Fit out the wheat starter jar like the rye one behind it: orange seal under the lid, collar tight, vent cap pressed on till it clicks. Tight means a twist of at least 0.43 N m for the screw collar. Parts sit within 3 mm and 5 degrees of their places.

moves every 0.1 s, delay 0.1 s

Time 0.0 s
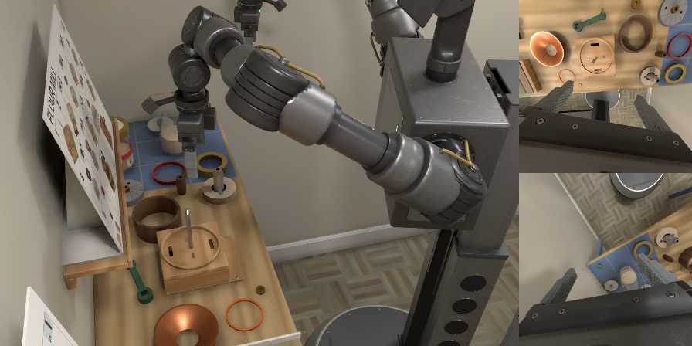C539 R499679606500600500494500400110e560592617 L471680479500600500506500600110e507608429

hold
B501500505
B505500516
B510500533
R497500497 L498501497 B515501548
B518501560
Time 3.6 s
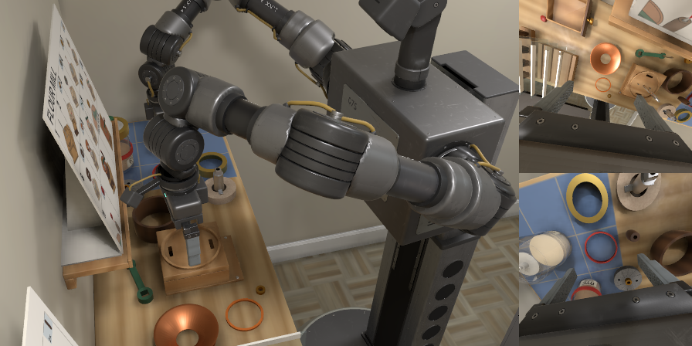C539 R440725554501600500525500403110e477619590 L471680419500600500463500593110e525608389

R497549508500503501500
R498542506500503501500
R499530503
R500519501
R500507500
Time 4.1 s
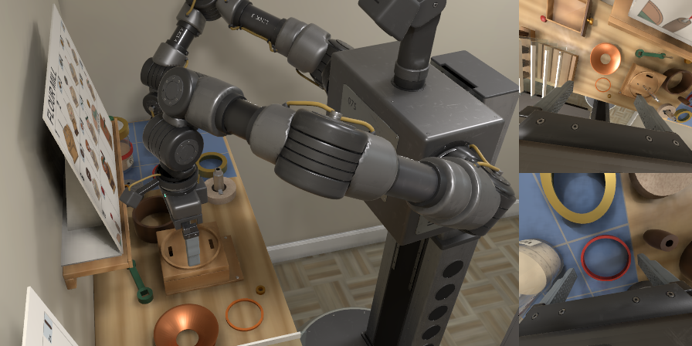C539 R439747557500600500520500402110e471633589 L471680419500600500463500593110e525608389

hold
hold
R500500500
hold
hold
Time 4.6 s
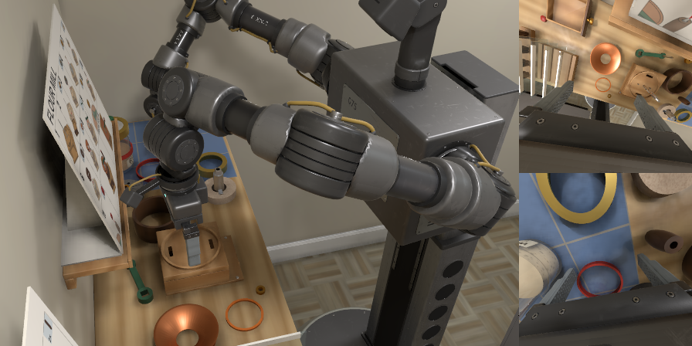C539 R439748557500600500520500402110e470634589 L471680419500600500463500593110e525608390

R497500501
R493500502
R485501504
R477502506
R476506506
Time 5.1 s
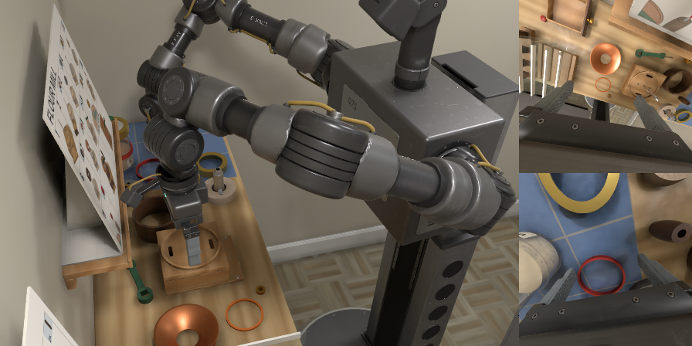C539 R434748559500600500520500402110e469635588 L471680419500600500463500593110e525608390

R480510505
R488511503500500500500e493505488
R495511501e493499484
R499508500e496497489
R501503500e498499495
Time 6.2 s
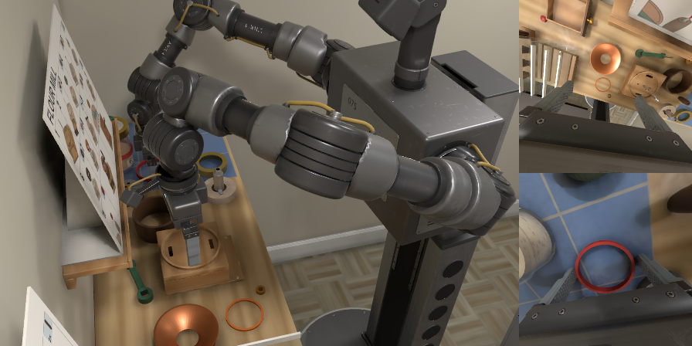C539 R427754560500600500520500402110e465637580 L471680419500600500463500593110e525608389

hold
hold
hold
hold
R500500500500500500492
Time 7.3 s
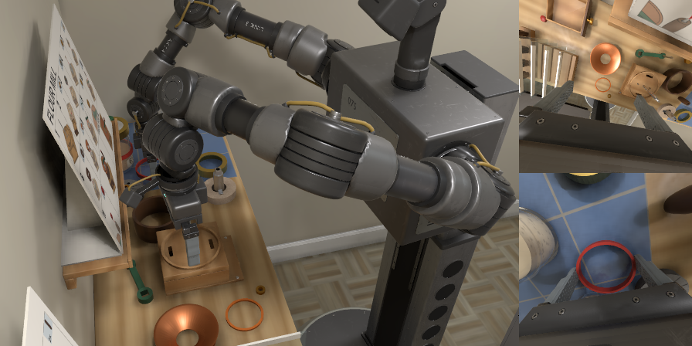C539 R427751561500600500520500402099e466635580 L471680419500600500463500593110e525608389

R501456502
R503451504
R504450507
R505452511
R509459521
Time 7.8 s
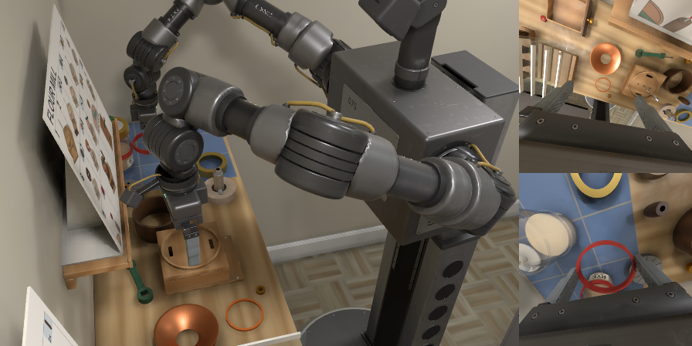C539 R428727563500600500520500402099e473621585 L471680419500600500463500593110e525608389

R513468531
R517485540
R518498544
R517505542
R515505536
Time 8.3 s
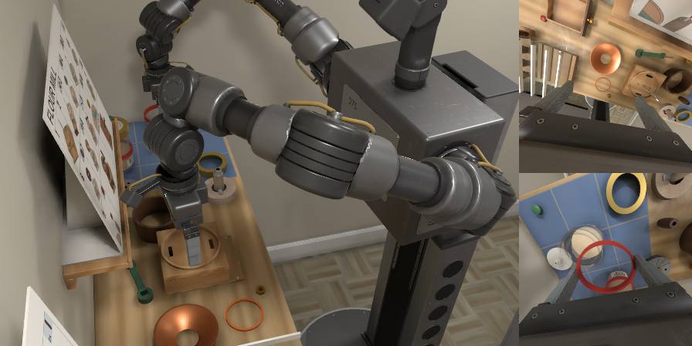C539 R436717581500600500520500402099e486614598 L471680419500600500463500593110e525608389

R511504526
R507502516
hold
hold
R500500500
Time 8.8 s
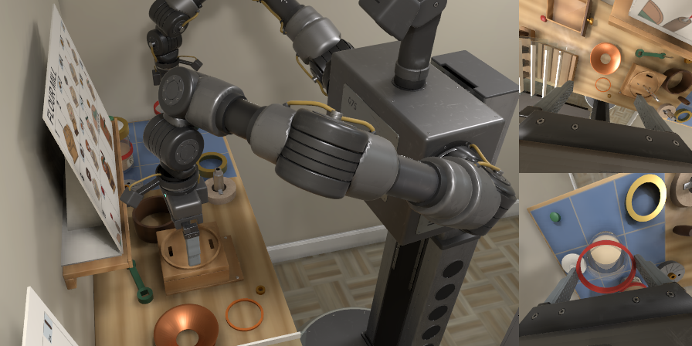C539 R440718591500600500520500402099e492616606 L471680419500600500463500593110e525608389

hold
hold
hold
R502502500
R503506499
R502513500
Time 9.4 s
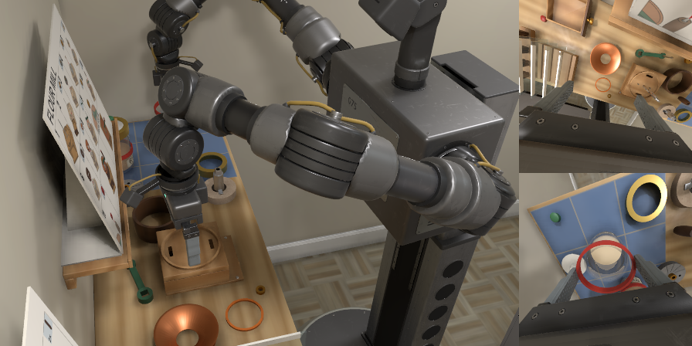C539 R441719591500600500520500402099e492616606 L471680419500600500463500593110e525608389

R501519500
R500524500
R500526500e492512499
R500527500
R500526500
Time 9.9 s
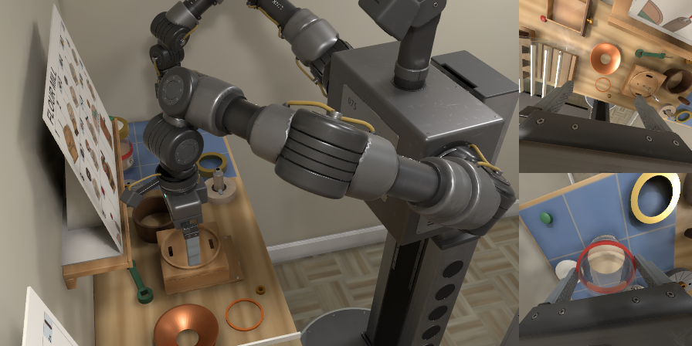C539 R441731591501600500520500402099e489622607 L471680419500600500463500593110e525608389

R500522500
R500517500
R500511499
R500507500
R501503500
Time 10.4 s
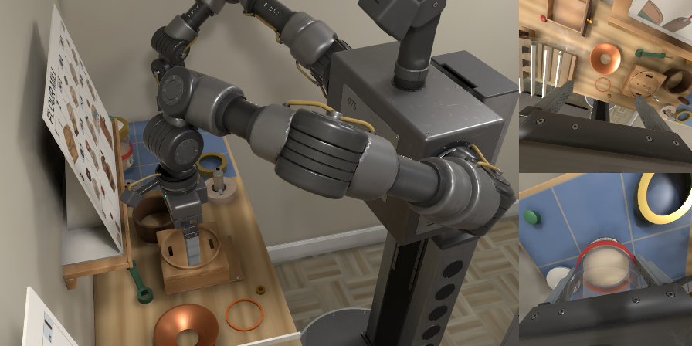C539 R441740591500600500520500402099e485628606 L471680419500600500463500593110e525608390

hold
hold
R500500500
R500500500500500500514
hold
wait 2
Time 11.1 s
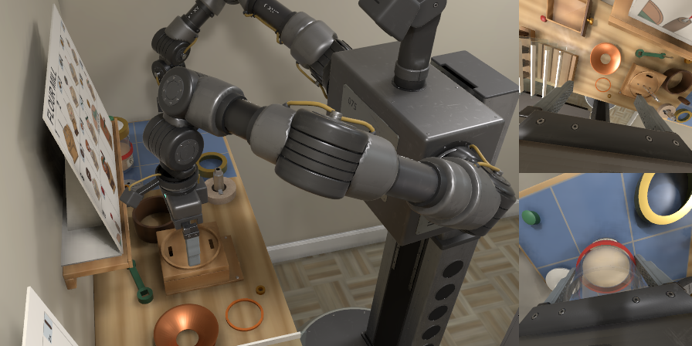C539 R441741591500600500520500402106e485629606 L471680419500600500463500593110e525608390

hold
hold
R500494500 L503506501500501500488e502499498
R500486500 L506513503500503500500e503498496
R501474500 L511525506500506500500e504499493
R501463499 L516536508500509500500e500507489
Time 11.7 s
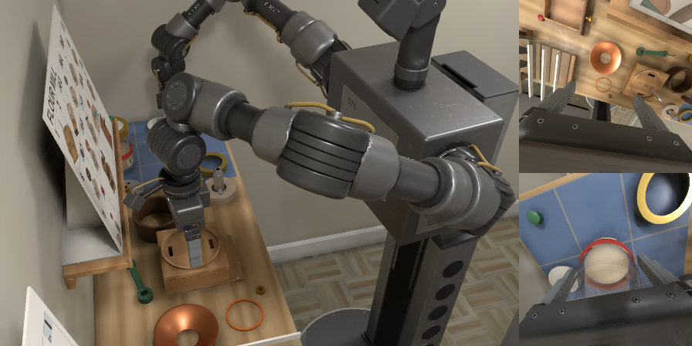C539 R441737591500600500520500402110e486627606 L473684420500600500466500594098e525608389

R500454499 L520546509500511500500e496517486
R501449499500500500500 L521549510501512500500
R506448500 L521551511501513500500
R516453500 L521551511500513500500
R532469501 L522551511500512500500
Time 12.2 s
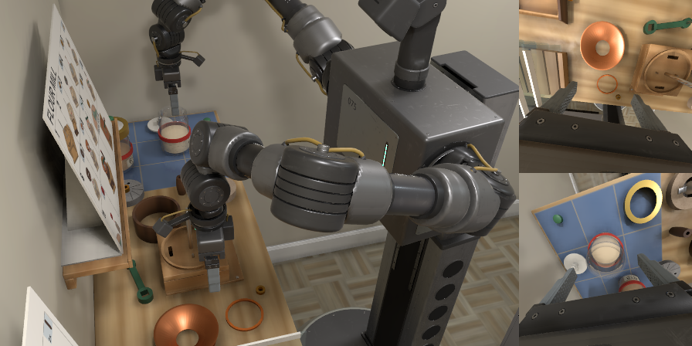C539 R442712591499600500520500402110e495614607 L483709426500600500487500599098e523617383

R545485502e537490519 L522551512500512500500
R552495503e540495522 L522550512500512500500
R554496503 L521549512500512500500
R554497502 L518547509500511501500
R555497501 L515544508501509501500
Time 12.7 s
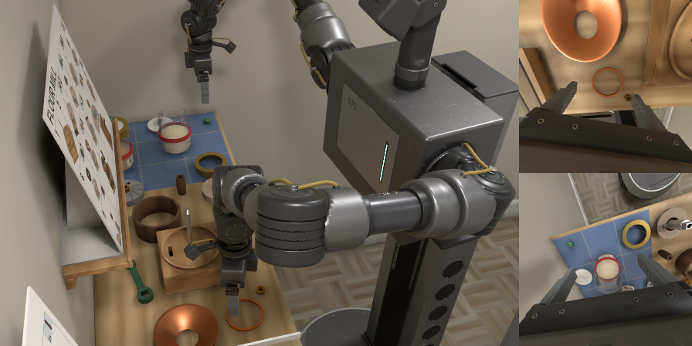C539 R467705592499600500520500402110e515609617 L494736432500600500509500600098e516634383

R555497501 L509532504501505500500
R554497501 L504520502
R550497501 L501510500
R545498501e537482493
R535501501499500498500e517450463
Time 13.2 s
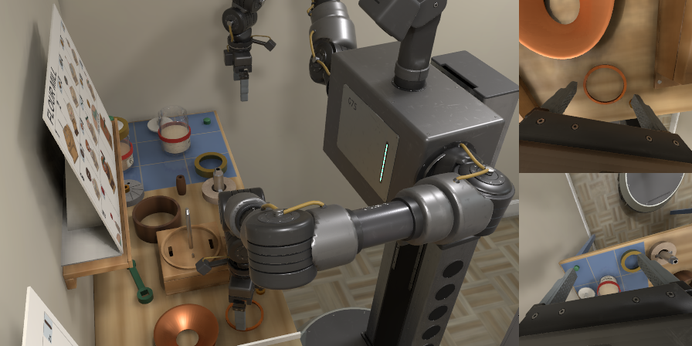C539 R493704593499600500520500402110e538606623 L497748433500600500515500599098e513647384

R520500500500500499500e489426430
R506496500e480444439
Re489477471 L499501498500500500500
hold
hold
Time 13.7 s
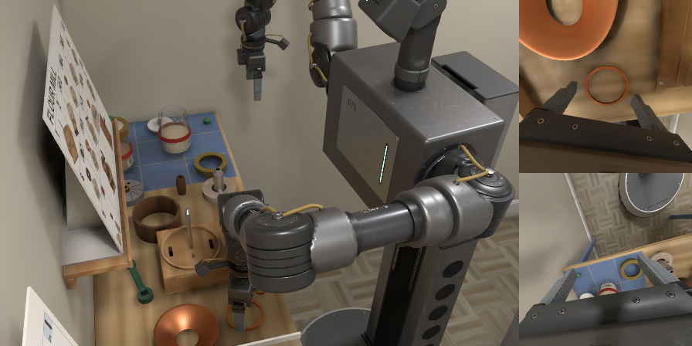C539 R500703593500600500520500402110e538583601 L497748433500600501515499599098e513647384

hold
hold
hold
R500499498 L499500498
hold
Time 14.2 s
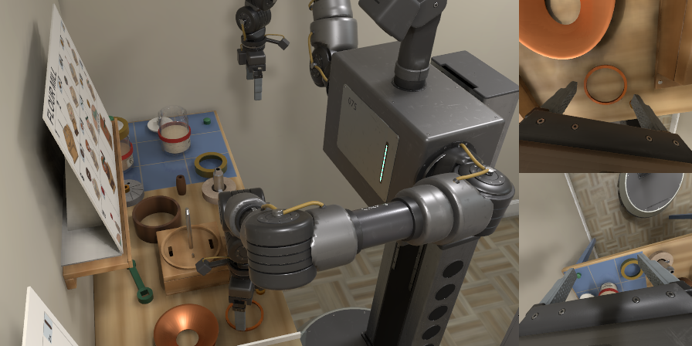C539 R501703593500600500520500402110e538583601 L497748433500600500515500599098e513647384

hold
R500500500
hold
L500503499
L500509499
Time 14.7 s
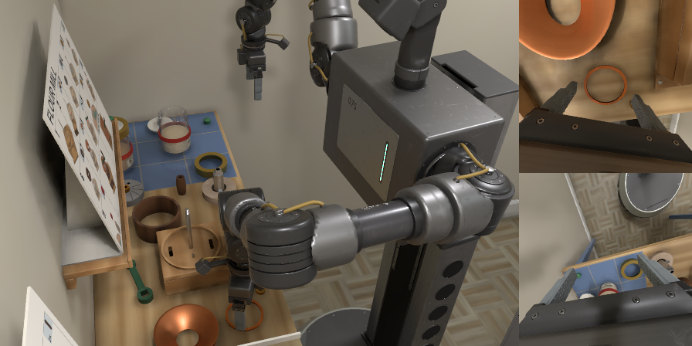C539 R501703593500600500520500402110e538583601 L497748433500600500515500599098e513647384

L500513500
L500515500
L501513500
hold
hold
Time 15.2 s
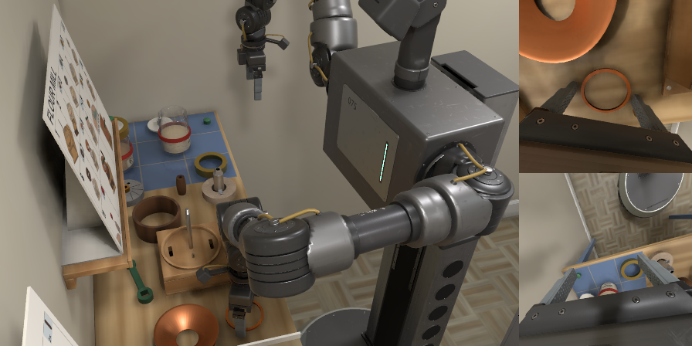C539 R501703593500600500520500402110e538583601 L497754433500600500515500599098e512652384

L500500500500500500482
hold
hold
L500500499500500500492
hold
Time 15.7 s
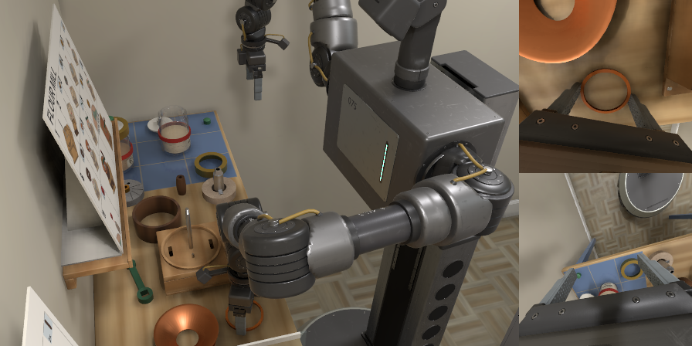C539 R501703593500600500520500402110e538583601 L497755433500600500515500599085e512652384

hold
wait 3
L500499501
hold
hold
hold
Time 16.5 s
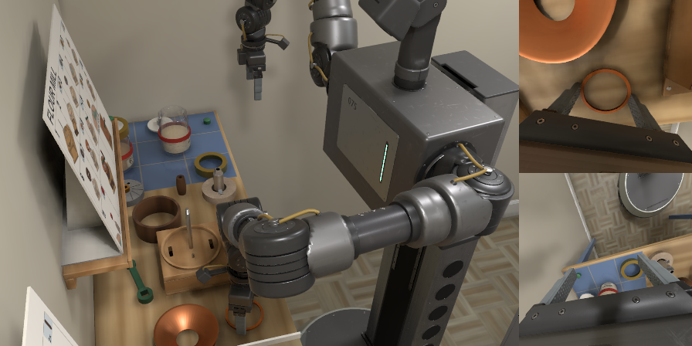C539 R501703593500600500520500402110e538583601 L497754433500600500515500599085e512652384

L500494500
L500486500
L500472500e503476500
L501460500e506466498
L501451500e509460497
L501447500
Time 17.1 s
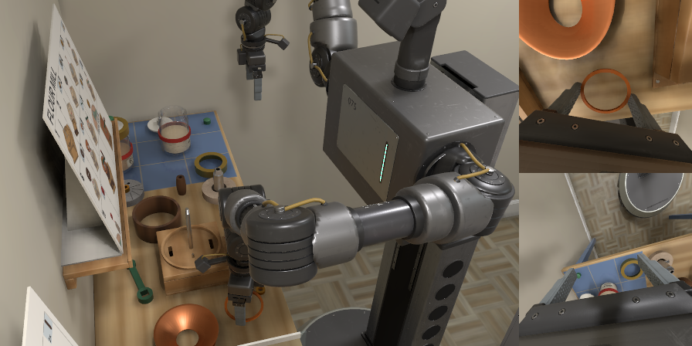C539 R501703593500600500520500402110e538583601 L497744433500600500515500599085e514643383

L500444500
L500445500
L500449500
L500456500e515467502
L500468500
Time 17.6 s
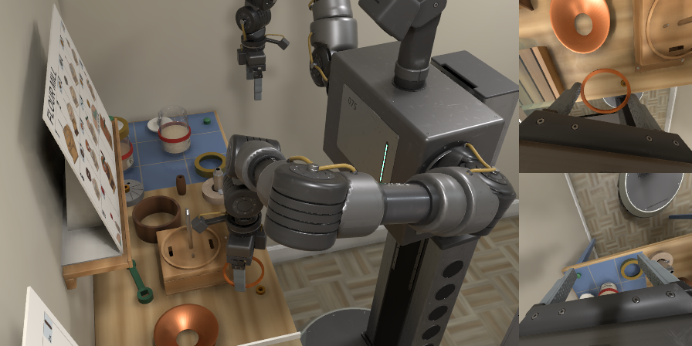C539 R501703593500600500520500402110e538583601 L497715433500600500515500599085e521622381

L500479500
L500491500
L499497499
hold
L500500500
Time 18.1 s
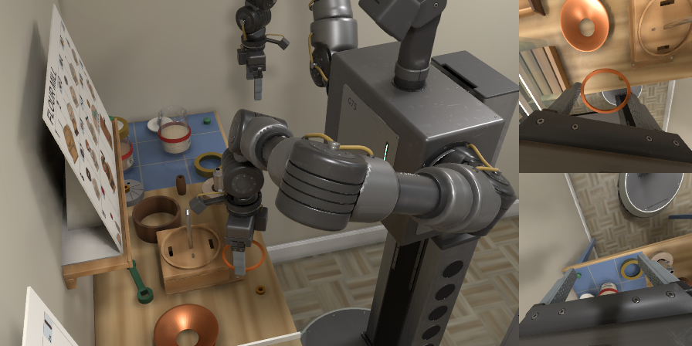C539 R501703593500600500520500402110e538583601 L497706433500600500515500599085e525615382

hold
B500500494
B500500484
B500500471
R501500501 B500500460
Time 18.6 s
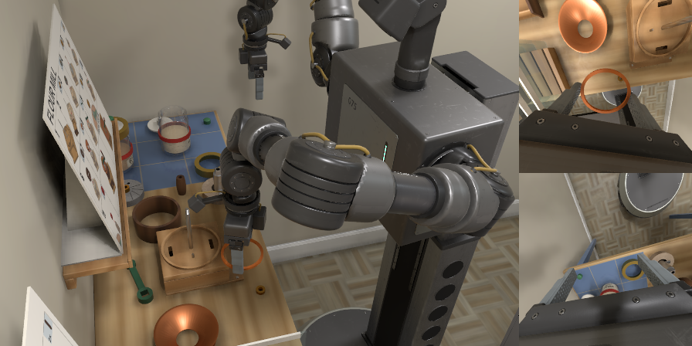C539 R503703595500600500518500402110e541583602 L496706435500600500517500599085e522615383

R501500502 L500500502 B500500449
B500500441
R501500501 B500500434
L500499500 B500500427
B500500422
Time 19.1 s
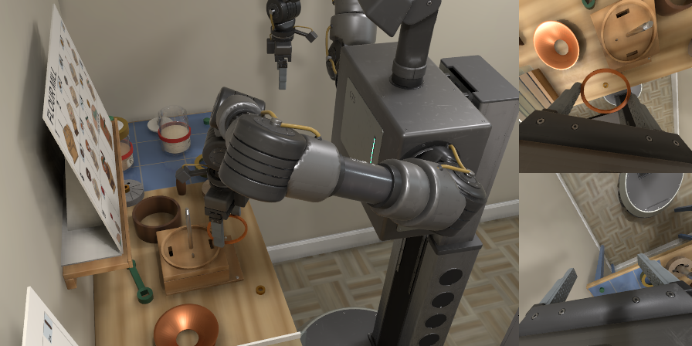C539 R524703610500600500499500400110e563583610 L487706454500600500535500594085e503615398

L500500501 B500500421
L500500501 B500500420
B500500421
B500500424
B500500429
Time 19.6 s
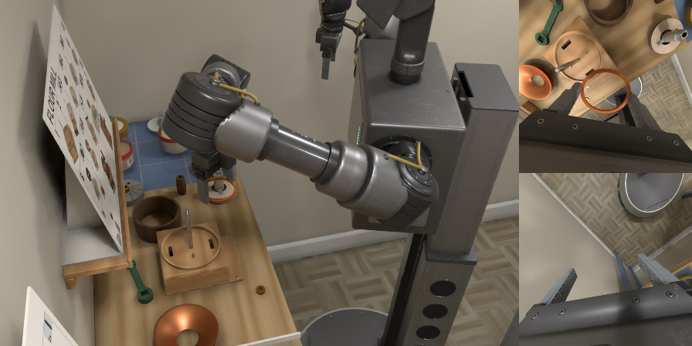C539 R562703624500600500470500405110e599583612 L481706486500600500561500579085e480615428

B500500435
L500500499 B500500444
B500500453
B500500462
B500500474
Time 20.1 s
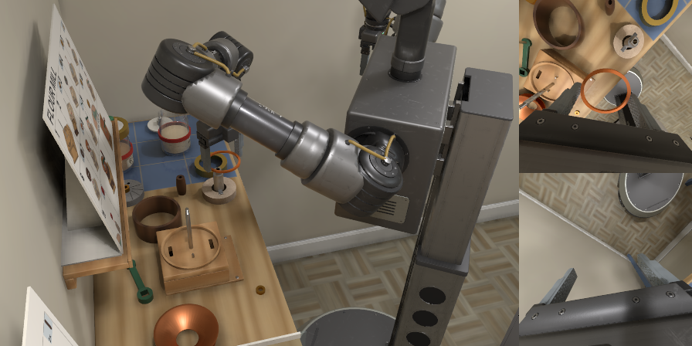C539 R593703627500600500449500414110e626583607 L483706511500600500577500564085e469615454

R499499499 L500500498 B500500486
R498500500 B501500493
B504500488
B510500476
R500500500 B515499461
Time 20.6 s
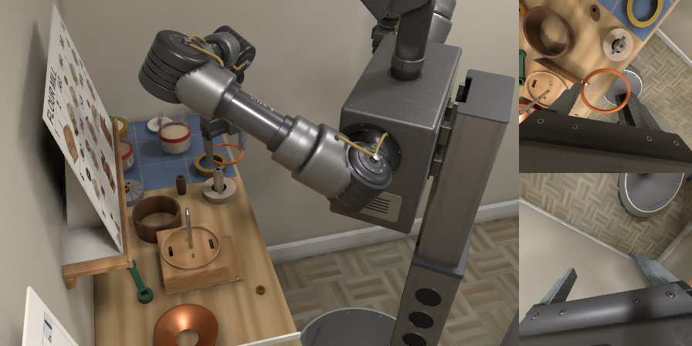C539 R601703627500600500444500417110e633583606 L484706517500600500581500559085e466615462

L499500503499500500500 B520499450
R501501502 B523499440
R501500501 L500500501 B526498433
B529498425
R501500500 B530498425
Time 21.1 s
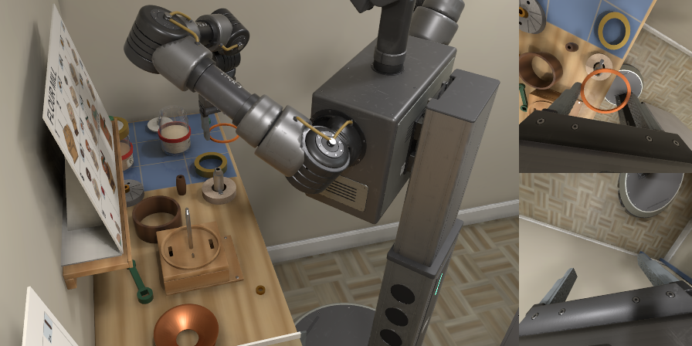C539 R618703627500600500429500430110e645583600 L482706543500600500591500542085e454615492

L500500501 B530498425
B528498426
B526498432
B523498440
R500499498 B520499448
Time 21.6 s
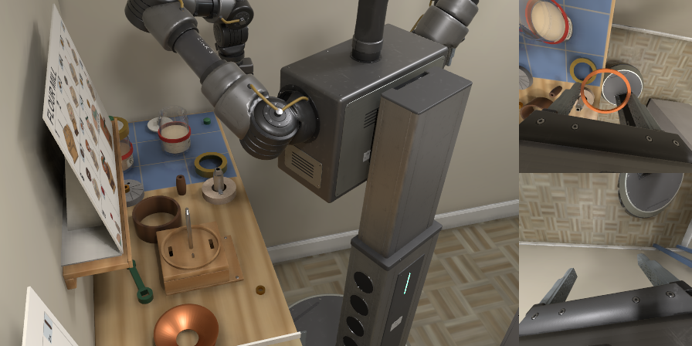C539 R641703623500600500413500451110e660583589 L487706579500600499599500516085e447615537

B516499460
B511499473
R499500500 L499500498 B505500487
R499499500
hold
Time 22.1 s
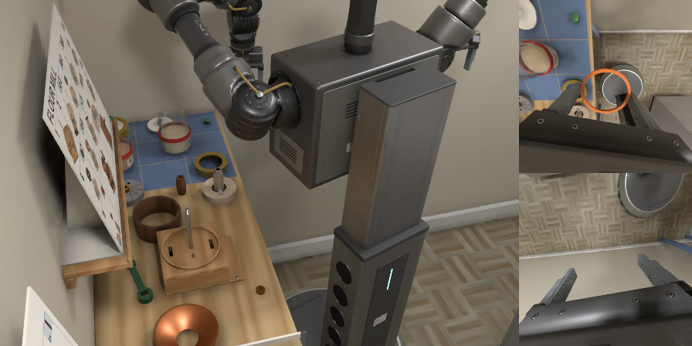C539 R651703619500600500407500463110e665583583 L493706595500600499600500503085e448615559

hold
hold
R500501501
hold
hold
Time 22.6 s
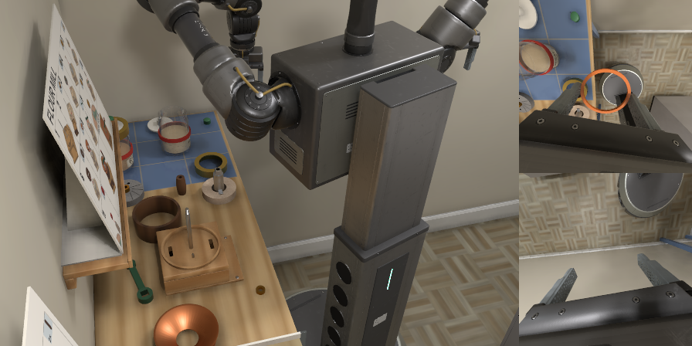C539 R651703619500600500407500463110e665583583 L493706594500600500600500503085e447615559

hold
hold
hold
L495500500
L487500499500502500500
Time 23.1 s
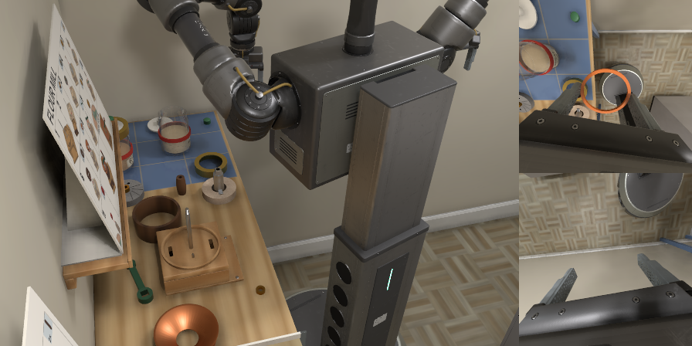C539 R651703619500600500407500463110e665583583 L493706594500600500600500503085e447615559

L475500498500504500500
L464501497500506500500
L456505497500508500500
L451509496500509500500
L450513496500509500500e475508477
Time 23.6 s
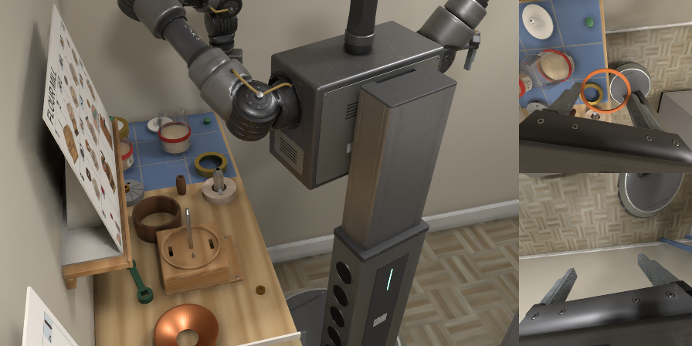C539 R651703619500600500407500463110e665583583 L476707593500600500600500492085e439617552

L451516497500509500500
L452517497501510501500
L452516497501510501500
L455515497500509500500
L461513497500507500500
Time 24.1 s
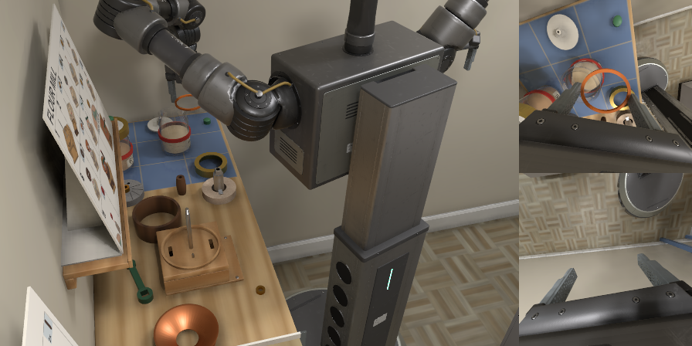C539 R651703619500600500407500463110e665583583 L450715592500600500597500475085e427623541

L472510498500505501500e494503492
L484505499500503501500e497500495
L493501500
hold
hold
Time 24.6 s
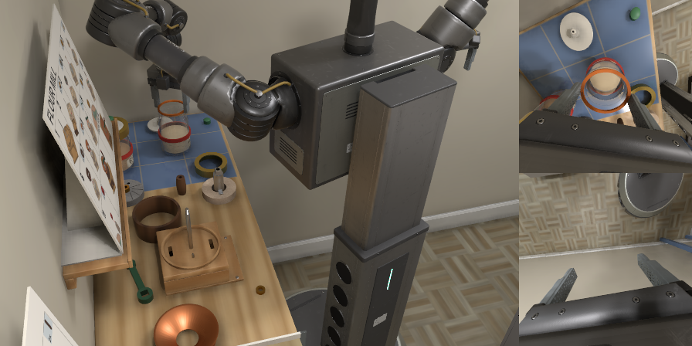C539 R651703619500600500407500463110e665583583 L440719591500600500595500469085e423626537

hold
L500504499
L500507499501500500500
L500508500
L500506500
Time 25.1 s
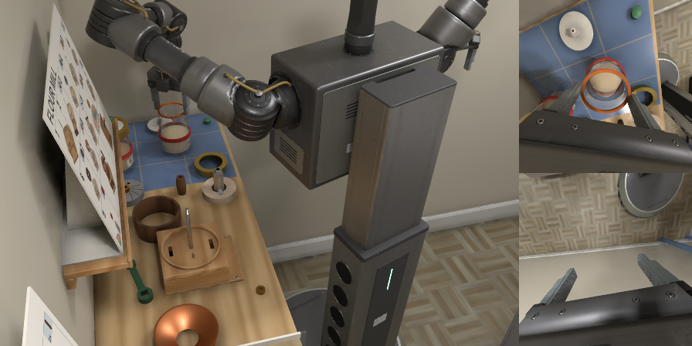C539 R651703619500600500407500463110e665583583 L440721591500600500595500469085e423627537

L499504500
hold
hold
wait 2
L500500500500501500514
hold
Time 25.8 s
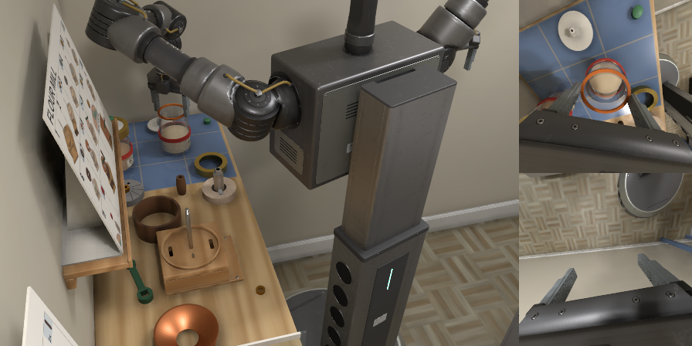C539 R651703619500600500407500463110e665583583 L439722591500600500595500469085e422628537

L500500500500500500500
hold
hold
hold
L500495500
L499490502
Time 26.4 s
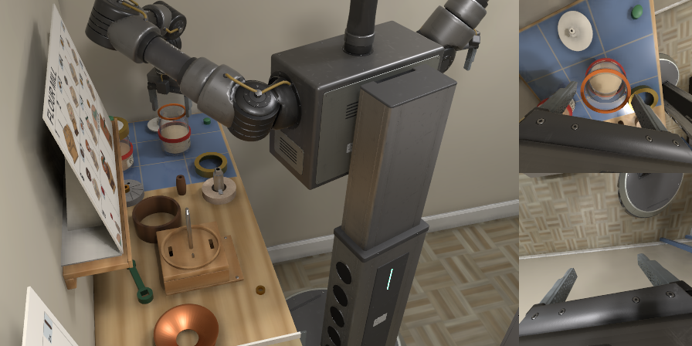C539 R651703619500600500407500463110e665583583 L439722591500600500595500468099e422628537

L494485511501500500500
L488485522502500500460
L481490534503500499460
L477499541503500499460e513504523
L476512542503500499464e513512526
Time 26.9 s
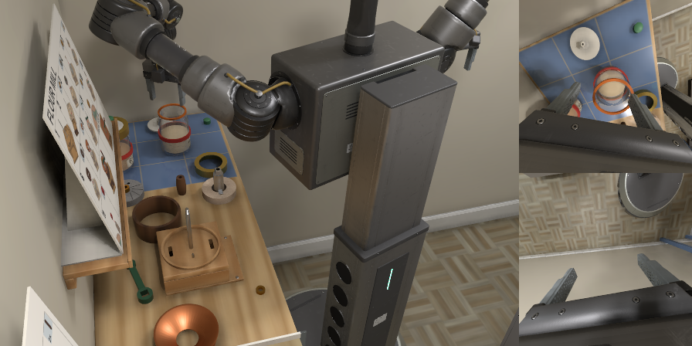C539 R651703619500600500407500463110e665583583 L435716599501600503595500468080e425626540

L479523539504500499500e511521527
L483534531504500499500
L487540523504500500500
L491542514503500500500
L495539508e499535508
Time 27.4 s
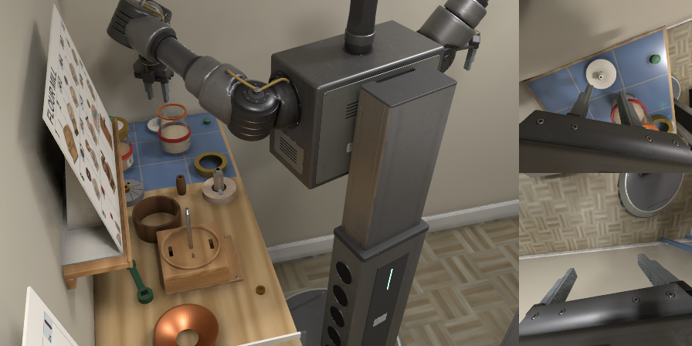C539 R651703619500600500407500463110e665583583 L425729617503600508595500468044e430637553

L498529503e498525503
L500518500
L501507500
L501503499
hold
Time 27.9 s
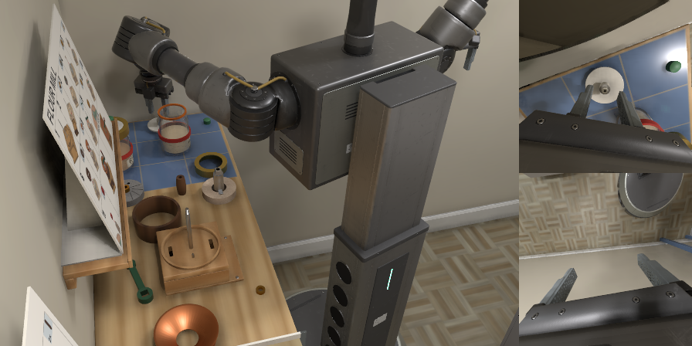C539 R651703619500600500407500463110e665583583 L424742619503599510595500468044e430648555

hold
L499504500
L499508500
L500514500
L500517500
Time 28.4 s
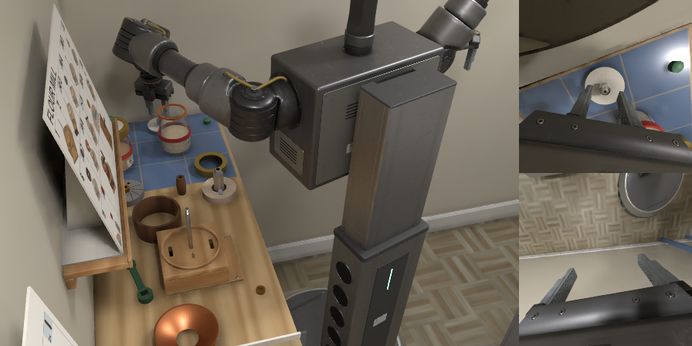C539 R651703619500600500407500463110e665583583 L424743619503599510595500468044e430649555

L500516500
L500512500
hold
hold
L500500500
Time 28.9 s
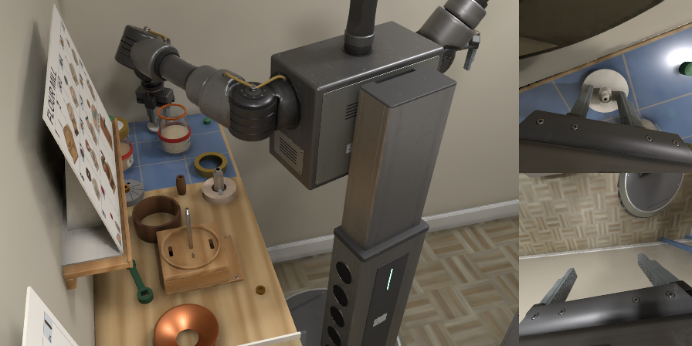C539 R651703619500600500407500463110e665583583 L424750619503599510595500468044e430654556

L500500500500499500472
hold
hold
hold
hold
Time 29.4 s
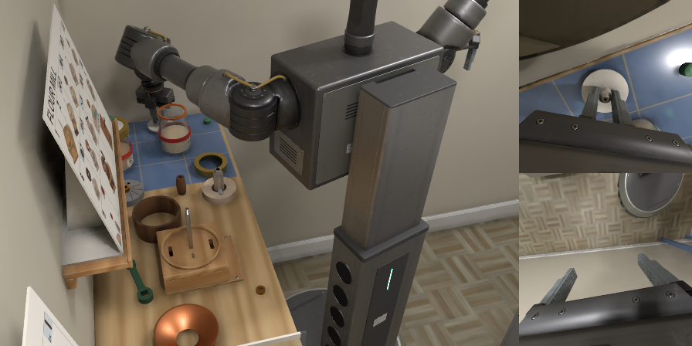C539 R651703619500600500407500463110e665583583 L424750619503599510595500469022e430654556

hold
hold
L500500500500500500492
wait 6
L500493500
L500484500
L500469500
L501457499
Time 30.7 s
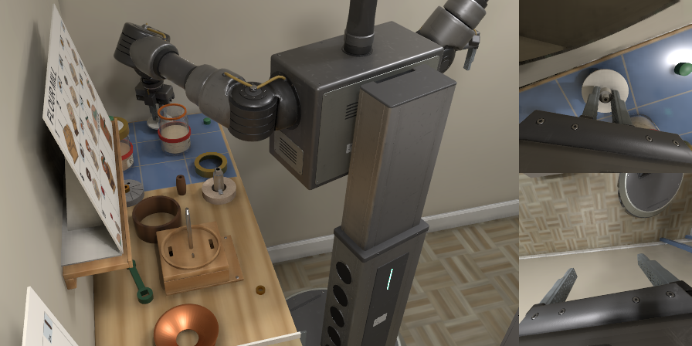C539 R651703619500600500407500463110e665583583 L424746619503599510595500469021e430652556

L501447498
L503443495e500461490
L507446487e496461482
L513452477e491464473
L520467465e485473465
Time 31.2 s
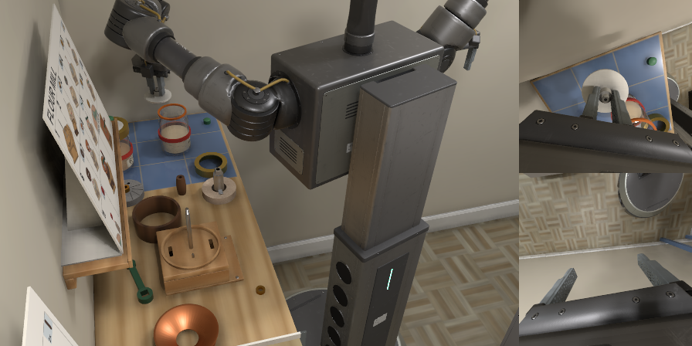C539 R651703619500600500407500463110e665583583 L426719616503599510595501469021e429635550

L524482457500501499500
L526496454
L524503458
L518505469
L512504481
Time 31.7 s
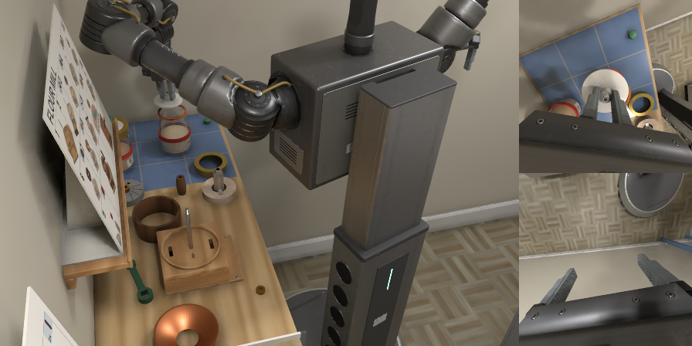C539 R651703619500600500407500463110e665583583 L438713595503599511595500468021e420628532

L506502491
L502501497
hold
hold
L500503500
L500506500500500501500
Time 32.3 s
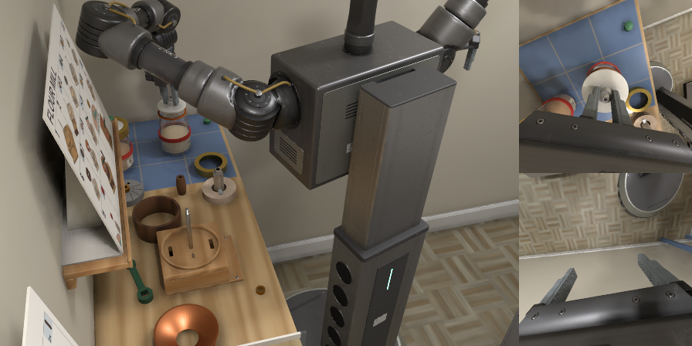C539 R651703619500600500407500463110e665583583 L440714591504599510595500468021e418628528

L500508500
L500508500
L500507500
L500505500
hold
